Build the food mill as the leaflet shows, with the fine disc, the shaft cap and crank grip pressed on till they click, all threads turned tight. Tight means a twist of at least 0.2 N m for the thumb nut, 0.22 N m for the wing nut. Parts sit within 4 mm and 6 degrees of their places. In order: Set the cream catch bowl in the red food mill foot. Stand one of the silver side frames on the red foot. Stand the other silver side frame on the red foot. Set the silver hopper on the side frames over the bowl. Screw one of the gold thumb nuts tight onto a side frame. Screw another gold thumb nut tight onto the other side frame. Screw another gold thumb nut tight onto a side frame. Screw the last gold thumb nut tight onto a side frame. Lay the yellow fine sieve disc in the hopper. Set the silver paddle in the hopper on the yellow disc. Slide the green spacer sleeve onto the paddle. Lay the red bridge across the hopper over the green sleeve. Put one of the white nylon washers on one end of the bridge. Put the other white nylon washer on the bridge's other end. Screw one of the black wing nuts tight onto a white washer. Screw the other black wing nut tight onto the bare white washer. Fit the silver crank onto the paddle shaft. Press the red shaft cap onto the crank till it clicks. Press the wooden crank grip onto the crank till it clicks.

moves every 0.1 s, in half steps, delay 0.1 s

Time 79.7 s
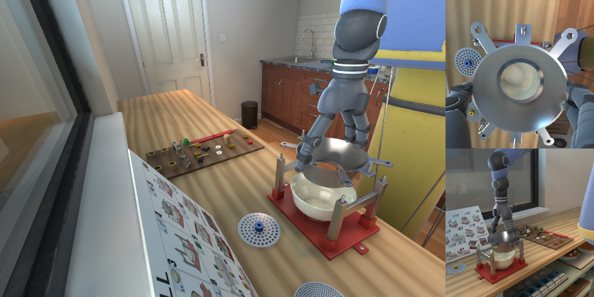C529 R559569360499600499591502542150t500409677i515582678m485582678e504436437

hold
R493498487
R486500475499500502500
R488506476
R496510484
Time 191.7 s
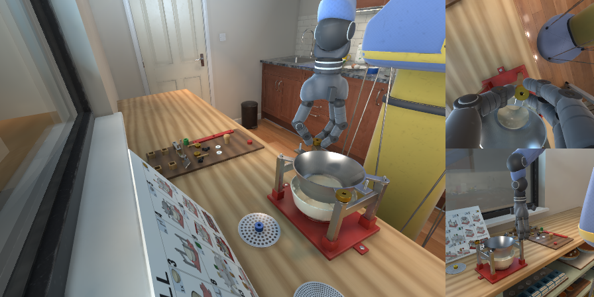C529 R560570383500600500600500497013t500482676i515514676m485520678e499436455

R502498500500514500500i500486494m500475489
R501498498500520500500
R503496497500524500500
hold
R503496497500506502500i500489495m500473488
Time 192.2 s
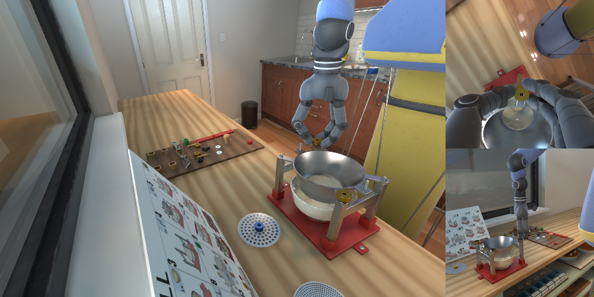C529 R560570384501600500599499483012t500482676i515513676m485521678e499437456

hold
hold
R504498499500500500500
hold
hold
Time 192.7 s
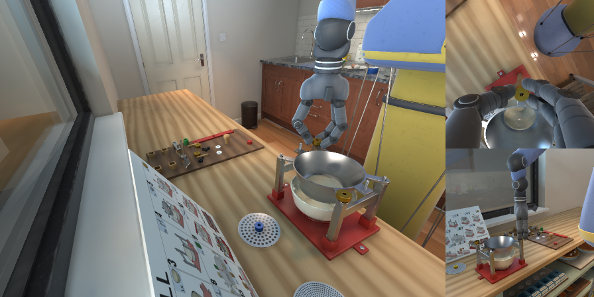C529 R560570384500600500598500481012t500482676i515512676m485521678e499438456

hold
R504498499
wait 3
R501496498t500521490i500491497m500476490
R501496496t500509497i500496499m500490497
Rt500499500i500501500m500501500
R503496495500492500500t500498500i500501499m500501500
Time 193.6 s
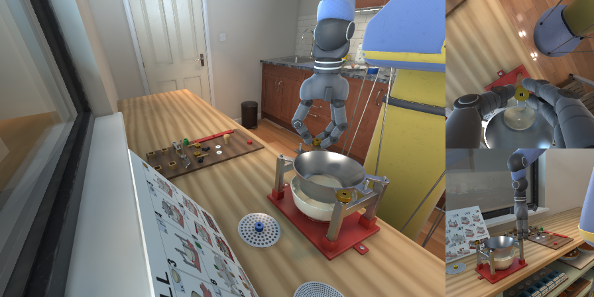C529 R560570384500600500598500481013t500481676i515513677m485522679e499438456

R503496495500464500500t500497500i500502500m500502500
R503496495500434500500t500497500i500503500m500503500
R503496495500418502500t500495500i500509500m500505499e503484493
R503498497500414502500t500495500i500510500m500502499
R503498497500414500500i500509501
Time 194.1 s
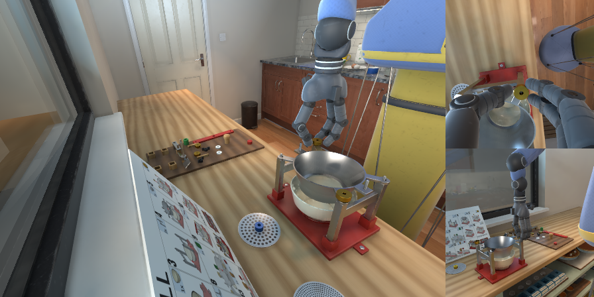C529 R560570383500600500596500528025t500475676i515521677m485526678e499436455

R504498499500420500500i500504501m500499500e502488500
R504496499500450500500i500500501
Rt500503500i500497500m500496500
R504498499500500500500t500504500i500490500m500495500
R502500500t500504500i500495500
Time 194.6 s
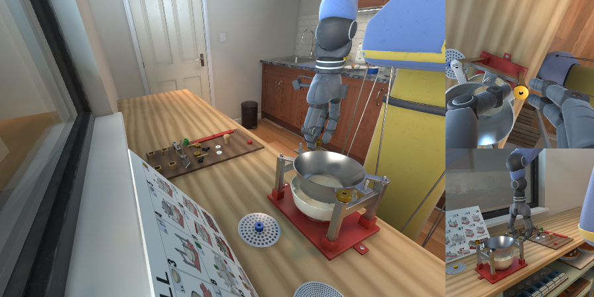C529 R560570382500600500574500568027t500474676i515525678m485524678e500433453

Rt500504500i500495500m500495500
Rt500504500i500497500m500495500
Rt500504500m500501500
Rt500505498i500496498m500495498
R504498499500502500500t500510496i500493497m500491497
R504498499500504500500t500514494i500489496m500487496
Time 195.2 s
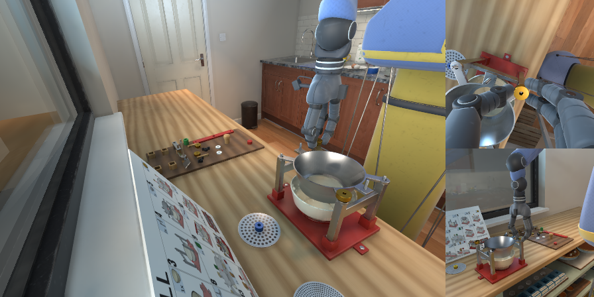C529 R560570382500600500574500567016t500480676i515517677m485520678e500433453

R504496499500510500500t500517493i500488496m500485495
R502496501500524500500
R502496501500540500500t500518493i500489496m500484495
R502496500500546502500t500520491i500487495m500482493
R504498499500544502500t500523489i500486494m500479491e499508504
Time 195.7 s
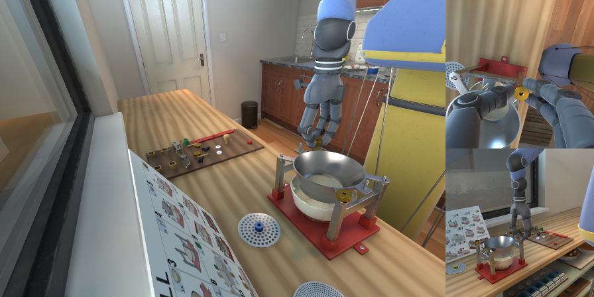C529 R560570383500600500587500550013t500481676i515514677m485520678e499434454

R504498499500540500500t500525488i500486494m500476490
R503496497500536500500m500475489
R503496497500526500500i500490495
R503498497500518500500i500491496m500474489
R505496497500514500500
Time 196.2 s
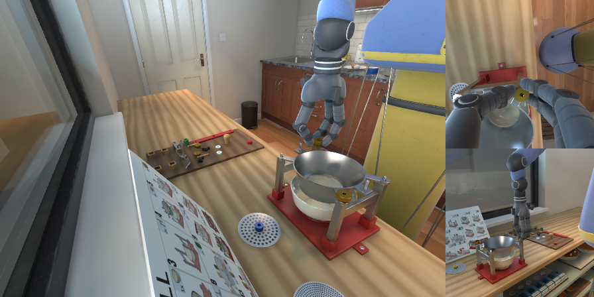C529 R560570383501600500597499522010t500482675i515509675m485521678e499436455

R505496495500512502500
R505498495500512502500e500498498
R503498495500512500500i500493497
R503498495498512500500
R503498497498512500500
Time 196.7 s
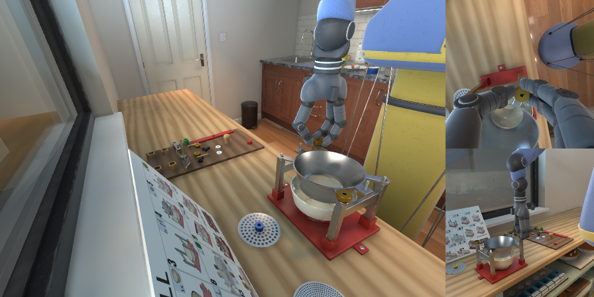C529 R560570384501600501599499512010t500483675i515509675m485522678e499436455

R505496495500510500500i500494497m500472488
R505498495500510500500
R505498495500510502500
R503498495500512502500i500495498
R503498495500520500500
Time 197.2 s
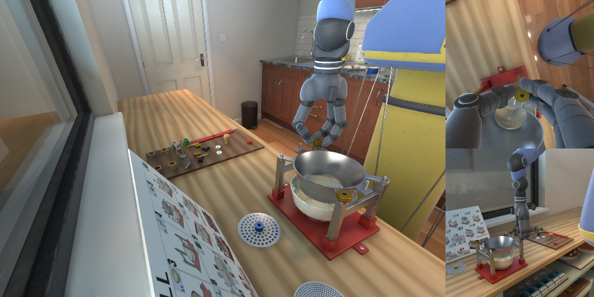C529 R560570384500600500600500504010t500483675i515508675m485522678e499437456

R503498495500526500500
R503498495500530500500i500497499
R503496493500528500500
R503496493500518500500i500499500m500470487e500498502
R503498493499508502500
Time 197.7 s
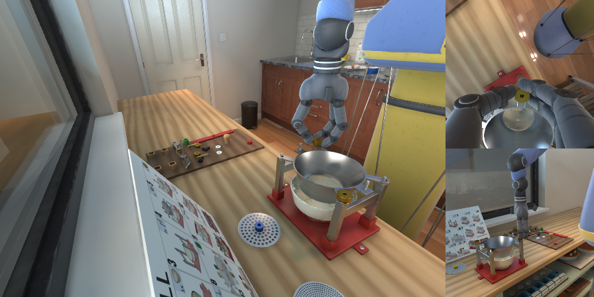C529 R560570384501600500598499482008t500484675i515506674m485523678e498438457

hold
hold
R502498500500500500500
hold
Ri500501500m500469486
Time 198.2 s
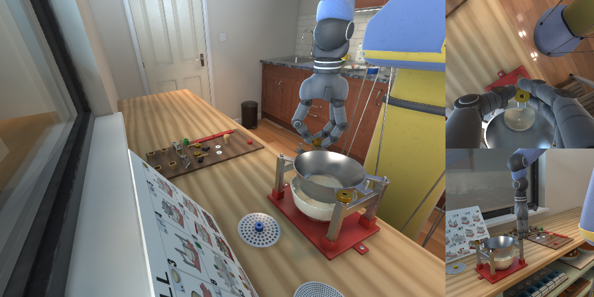C529 R560571384501600500598499481008t500484675i515506675m485523678e498438456

R503496497
hold
R504498499500500500500
hold
hold
hold
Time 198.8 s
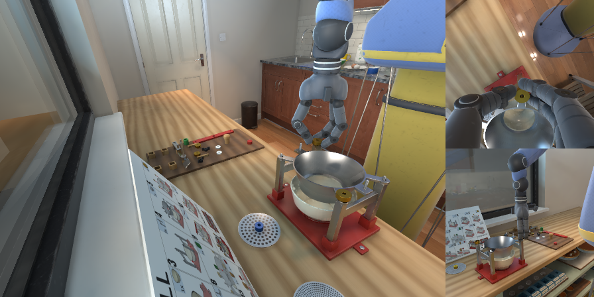C529 R560571384501600500598499482008t500484675i515507675m485523678e498438457

R504498499500500500500
hold
Ri500501501m500468485
hold
Rt500519491m500473489
R503496495500502502500t500508497m500488496
R502494491t500499500i500501500m500501500
Rt500498500i500502500m500501500
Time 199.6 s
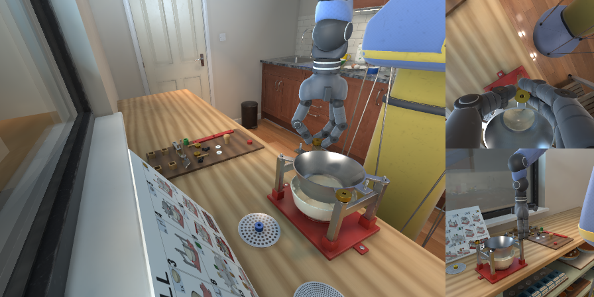C529 R560571384501600500598499482009t500483675i515507675m485523678e498438457

R502496491500498502500t500497500i500504500m500502500
R503496493500472502500t500497500i500505500m500503500
R502496491500440500500t500493500i500516501m500505499
R504496493500420500500t500494501i500519503m500502500e501486498
R503496495500414500500i500518503m500498500
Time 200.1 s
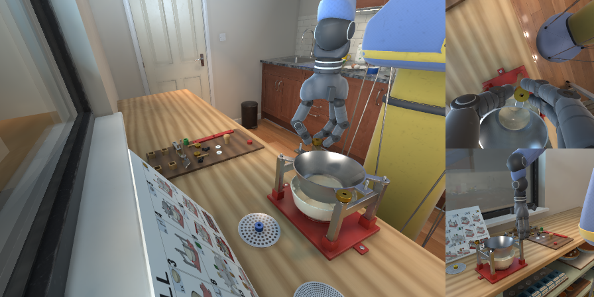C529 R560570384500600501600500502020t500478675i515513675m485528679e499437455

R503498497500412500500i500510502m500497500
R504498499500416500500i500501501e502488500
R504498499498444500500t500499500i500497500
R504496499t500502500i500498500m500497500
Rt500504500i500491500m500494500
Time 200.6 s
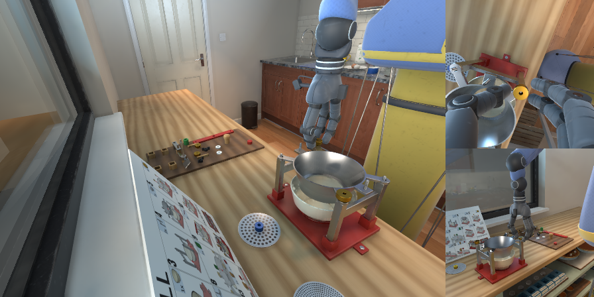C529 R560570382500600500575500566031t500474676i515528678m485526678e500433453

R502500500i500490500
Rt500504501i500495500m500494500
Rt500504501i500496500m500495500
Rt500501499m500498499
Rt500506497i500494498m500494497
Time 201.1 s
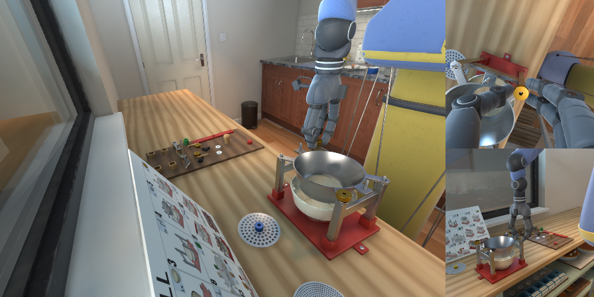C529 R560570383500600500574500567018t500479677i515519678m485520679e500433453

R504498499m500493497
R504496499500502500500t500508497i500494497m500492497
R504496499500506500500t500512495i500492497m500489496
R504496499500514500500t500517493i500489496m500486495
R502496500500528500500i500489496m500485495
R502496500500540500500t500518493i500489496m500484494
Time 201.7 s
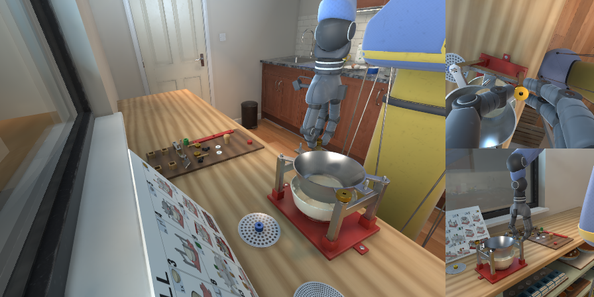C529 R560571383500600500579500561014t500481676i515515677m485519678e499434454

R504496501500544502500t500520491i500487495m500481493e497504507
R504496499500544502500t500523489i500486494m500478491
R504496499500540500500t500525488i500486494m500476490
R503496497500534500500i500488495m500475490
R503496497500524500500m500474489
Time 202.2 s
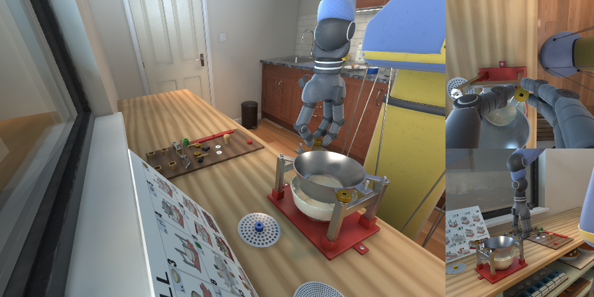C529 R560570383500600500596500529011t500482675i515510675m485521678e499435455

R503496497500516500500i500491496m500473489
R503496497500512500500
R503498497500512500500
R503498497500512502500
R503496495500512502500
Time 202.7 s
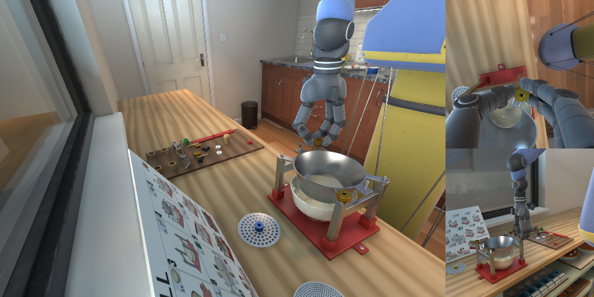C529 R560570384501600500599499516010t500482675i515508675m485521678e499437456

R505496495500512500500e499498504
R503498497500512500500i500493497m500472488
R504498499500500500500
hold
hold
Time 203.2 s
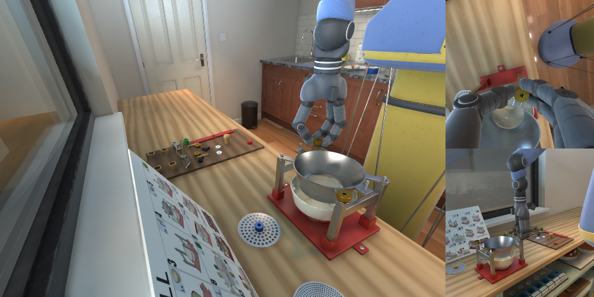C529 R560570384501600500599499511010t500482675i515508675m485521678e499436455

hold
Ri500495498
Rt500520491i500496498m500475490
R503496497t500509497i500498499m500489497
Rt500499500i500501500m500501500
R503494497t500498500i500502500m500502500
Rt500497500i500503500m500502500
R503494497t500497500i500504500m500503500
R503492497t500493500i500514501m500505499
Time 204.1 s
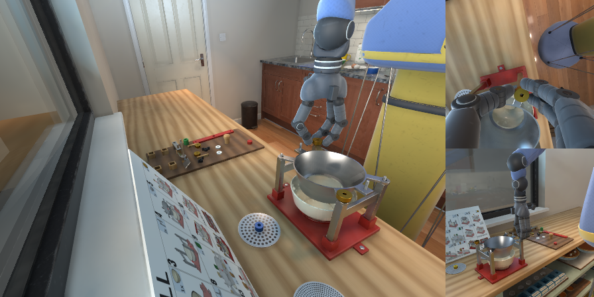C529 R560570384501600500599499511016t500479676i515510675m485525679e499436456

R503478497t500495501i500517502m500503499
R502462500t500498501i500515502m500499500
R490456509t500496501i500509501m500502500
R476460520t500496500i500503501
R450476539500498500500t500496500
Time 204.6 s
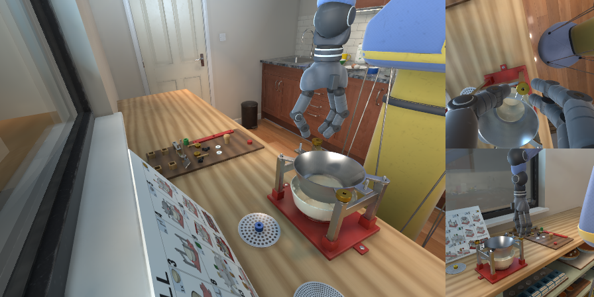C529 R558563384500600500599500511034t500472677i515529678m485528678e499432458

R425494557
R409510567500496500500e491504617
R404518570500494502500e495508616
R404524570500494502500e499514615
R406528570500494502500e503520608
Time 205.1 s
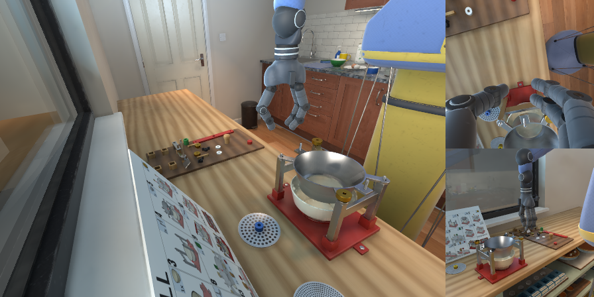C529 R536564400500600500599500515037t500469677i515529678m485530678e497430484

R404530570500494502500e507520605
R404532570500494502500e510522594
R404536570500494502500e512524592
R405536568500492502500e513536587
R407536567500494502500e515556587
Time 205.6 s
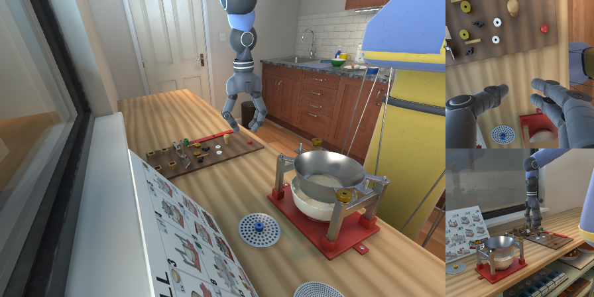C529 R511573419501600500598499520037t500469677i515529678m485530678e499435510

R411538566500494502500e516550574
R411540566500494502500e515532562
R409540565499494502500e514520550
R407542565499494502500
R409548567500494502500
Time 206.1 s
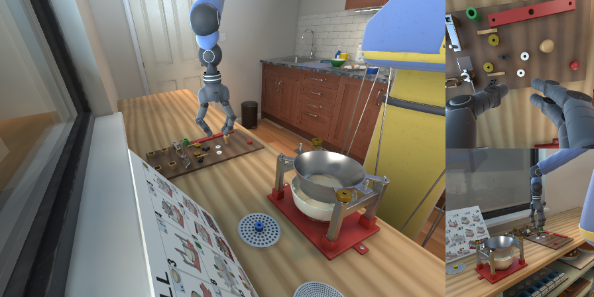C529 R486584437501600500597499526037t500469677i515529678m485530678e502444528

R414548562e509544531
R423548555
R444542542
R465532525
R486518510
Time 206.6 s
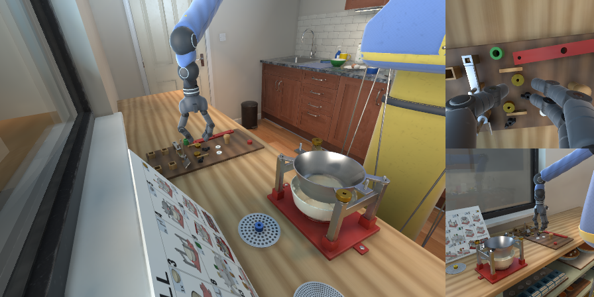C529 R466597452501600500596499528037t500469677i515529678m485530678e504452534

R497506503
hold
R504496499500498502500
hold
hold
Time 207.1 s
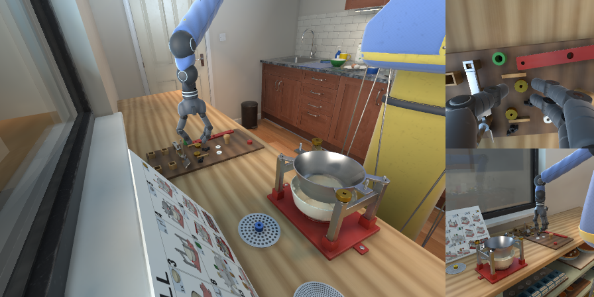C529 R465599453500600500596500529037t500469677i515529678m485530678e504454534

R504506499
R506518499
R506524499
R504520499498500500500t500502500i500498500m500498500
R504514499t500510500i500489500m500489500
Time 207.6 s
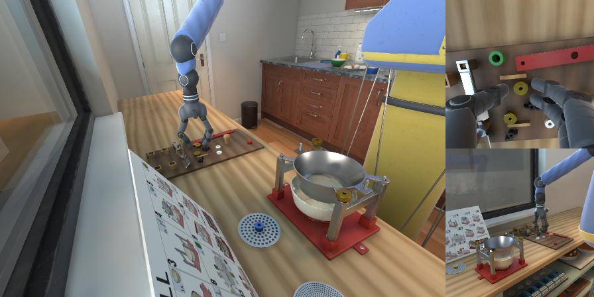C529 R465603453500600500596500529037t500469677i515529678m485530678e504456533

R504506499t500509500i500492500m500491500
Rt500504499i500496499m500496499
Rt500508498i500493498m500493498
Rt500512496i500490497m500490497
hold
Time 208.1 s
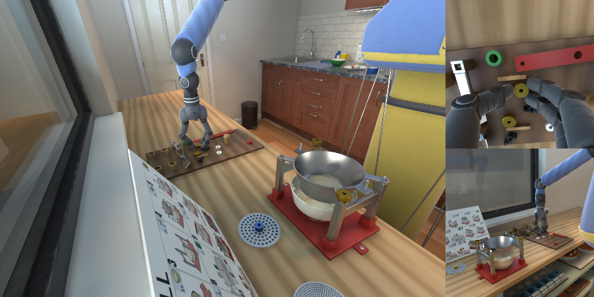C529 R465605453500600500596500529017t500480676i515520677m485519677e504457533

Ri500490497
Rt500507498i500491498m500496499
Rt500505498i500493498m500497499
hold
Rt500506498
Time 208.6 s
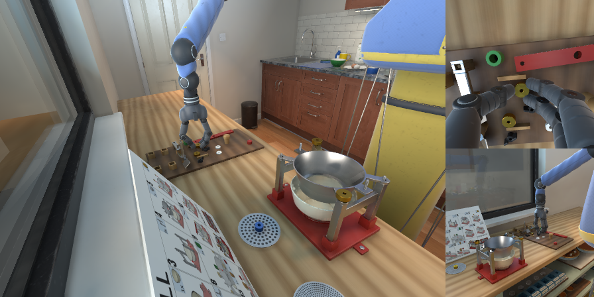C529 R465605453500600499596500529015t500480676i515520678m485517677e504457533

hold
hold
R502496500
R502494500
hold
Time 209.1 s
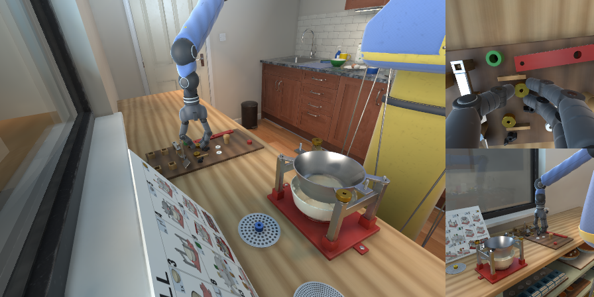C529 R465605453500600499596500529015t500480676i515520678m485517677e504457533

R504494499
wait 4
R502496500
hold
R502494501
hold
R502496500
hold
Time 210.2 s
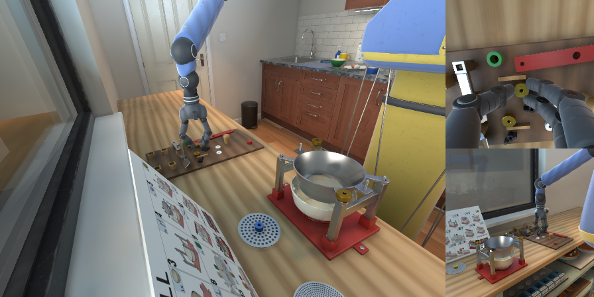C529 R465604453500600499596501529015t500480676i515520678m485517677e504457534

R504490499
R506472499
R514456489
R534448469502498500500
R553446446502488500500
R570444424500470500500t500508497i500492497
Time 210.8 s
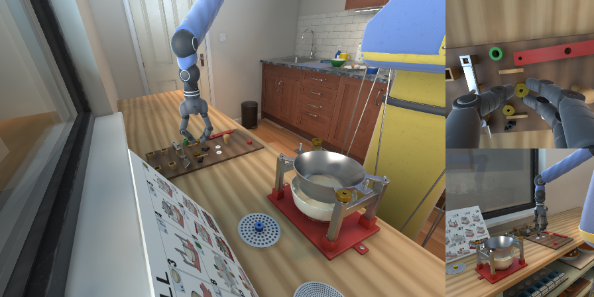C529 R468597450500600499596501530015t500480676i515520678m485517677e504454534

R580442413500452500500t500509497i500491497m500496499e484472448
R585442408502432500500t500510497i500490497m500495499e480466433
R583444406502418500500e479462427
R583448406500410498500m500495498e482462422
R583448406500408498500
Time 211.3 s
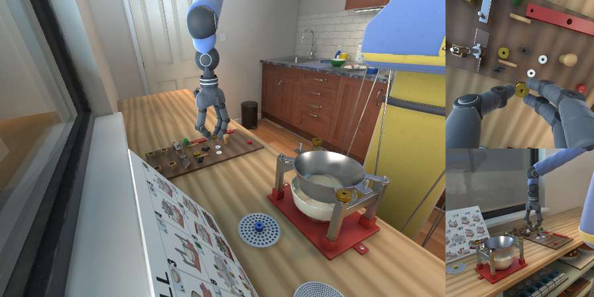C529 R487584428499600500571501570015t500481676i515520678m485517677e500446521

R583454408501408498500
R583450406500410498500
R585452406500408498500e492462405
R585456408500408500500e496460398
R587458407500408500500e500460397
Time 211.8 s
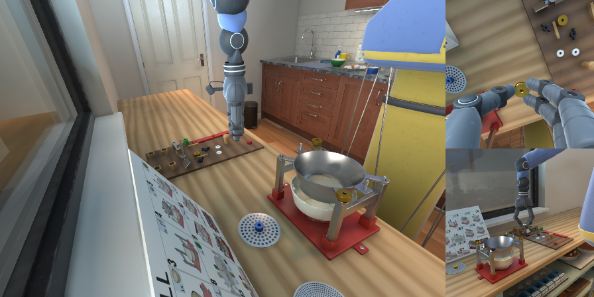C529 R508571403500600500495500600015t500481676i515520678m485517677e497435497

R589460407500408498500e506466394
R591462408500410498500e509468393
R594466412500410500500e515470390
R597470413500408500500e520472386
R599476417500408498500e527474387
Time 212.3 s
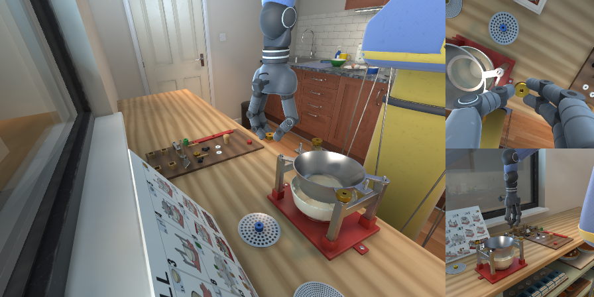C529 R530562379500600500423500564015t500481676i515520678m485517677e499425467

R604478418500408498500
R609486421500414498500
R614492426500426500500
R616502433500442500500
R612510443500462498500e543508397
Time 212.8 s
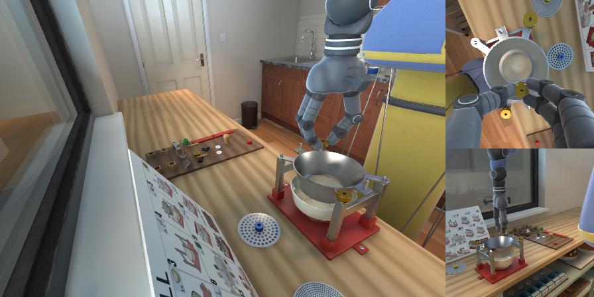C529 R557558358500600500400500491015t500481676i515520678m485517677e508419436

R597518456500482498500
R570522473t500508497m500496499
R542520488i500491497m500497499
R519510495t500506497i500492497m500498499
hold
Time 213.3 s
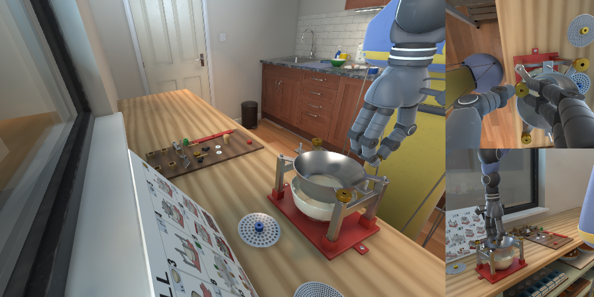C529 R578562348500600501404500473015t500481676i515520678m485517677e517422416

hold
Rt500506498
hold
hold
R502500500
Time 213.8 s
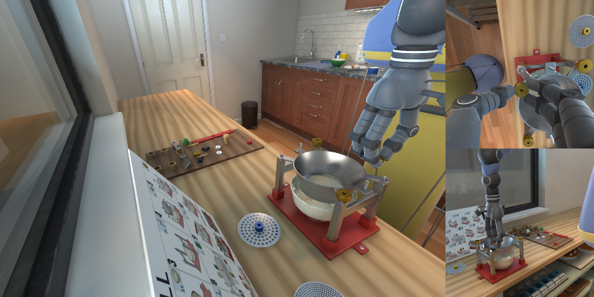C529 R579563348501600500404501474015t500480676i515519678m485517677e517423415

R502500500
hold
hold
R506498490500486500500
R508498482500474500500
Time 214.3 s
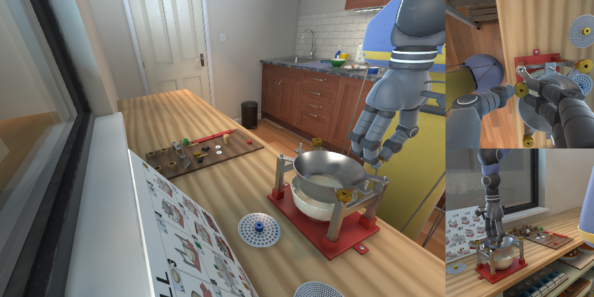C529 R579563347501600500404501473015t500480676i515519678m485517677e516423415

R510500475500464502500
R512504471499460502500
R509508477498466500500t500507498
R505510486500478500500t500508497i500491497m500497499
R503508495t500509497m500496499
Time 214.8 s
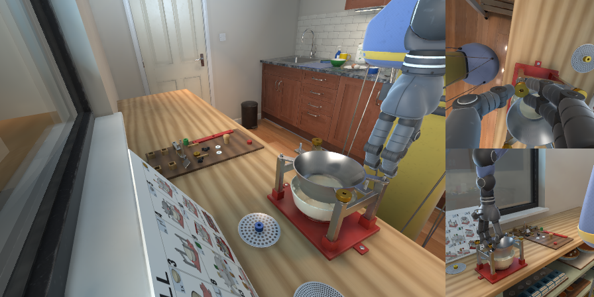C529 R580565342500600500416500445015t500480676i515519678m485517677e520422410

hold
hold
hold
hold
R504500499
R504504499
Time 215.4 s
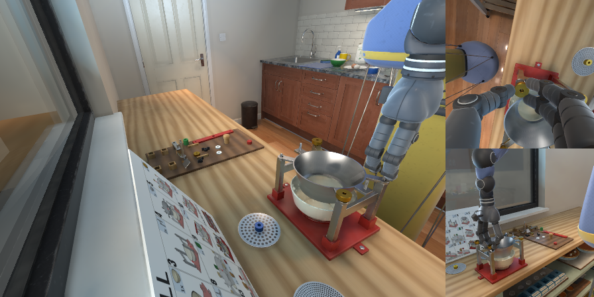C529 R580566341500600500417500444015t500481676i515519678m485517677e521422409

R504504499
R504504499
R504504499
R504504499
R502504500
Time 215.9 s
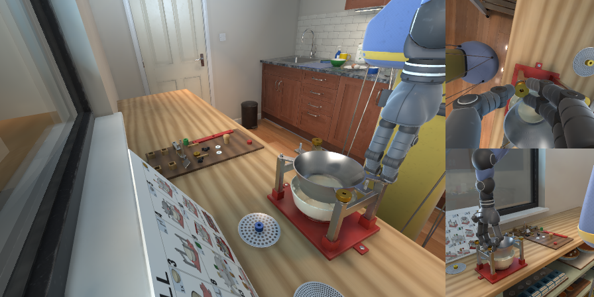C529 R580567341500600500417500444015t500481676i515519678m485517677e521424408

R502504500t500507497i500492497m500498499
R502504500t500506498m500498500
R504504499
hold
R502498500t500509497i500492498m500497499
